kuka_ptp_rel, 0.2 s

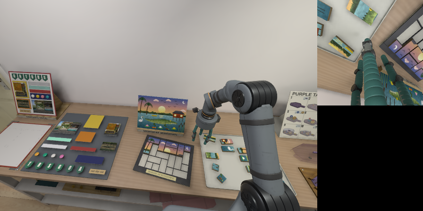R joints 44 -59 39 102 -12 46 106, 540 -10 62, -1 0 -100, -97 23 1, 62. Torso joints 776. Base. Camera 23 178 776, 73 8 -67, 11 -99 0

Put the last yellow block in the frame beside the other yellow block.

PTP_REL {A1 0.78, A2 5.55, A3 2.48, A4 -4.53, A5 -0.45, A6 2.42, A7 -6.61}
